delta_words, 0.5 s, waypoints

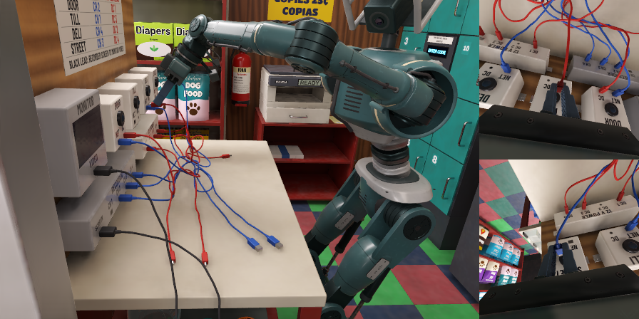R -217 206 1198, -57 82 -4, 6 -1 -100, 14. L -203 203 878, -57 82 -2, 5 1 -100, 11. Base. Camera 456, 1 38 92, 100 -4 0

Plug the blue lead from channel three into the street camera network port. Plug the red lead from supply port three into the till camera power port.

R left 18 down 42 near 26 cw 1 close 14 L left 22 down 40 away 24 ccw 1 close 11 B500500500
